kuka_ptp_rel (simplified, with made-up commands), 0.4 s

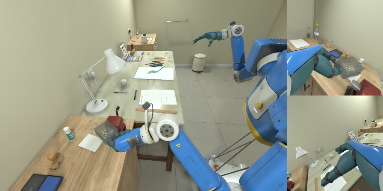R joints 0 45 62 129 -95 88 -116, 405 -423 345, 53 74 -42, 83 -56 4, 96, tips 15 -12 123, 21 106 124, 4 106 125. L joints 18 31 4 116 1 -78 100, 645 361 172, 79 -26 -56, -32 -95 0, 7, tips 16 -31 124, 16 -62 125, 7 -44 63. Torso joints 567. Base. Camera 397 600 598, 34 -74 -58, -92 -39 -5

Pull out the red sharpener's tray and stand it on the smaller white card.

R: PTP_REL {A1 -0.01, A2 0.01, A3 0.04, A4 0.06, A5 0.03, A6 0.02, A7 0.05}
L: PTP_REL {A1 6.55, A2 2.73, A3 -0.23, A4 -21.19, A5 12.52, A6 18.38, A7 -10.89}
L: GRIP(0.0)
